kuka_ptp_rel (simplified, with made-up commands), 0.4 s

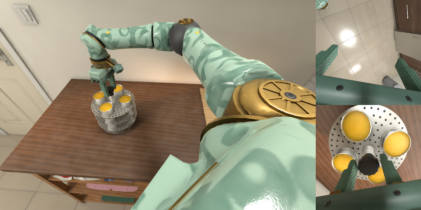R joints 93 47 -96 77 -120 101 162, 539 -333 210, 0 0 -100, -29 96 0, 44. L joints 134 24 -127 114 158 -113 108, 350 208 328, -19 48 -86, 4 88 48, 110. Torso joints 425. Base. Head -53 46. Camera 87 -65 613, 42 -56 -72, -80 -60 0

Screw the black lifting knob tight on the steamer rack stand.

R: PTP_REL {A1 0.76, A2 -0.13, A3 -1.21, A4 -0.22, A5 1.05, A6 -0.66, A7 -11.77}
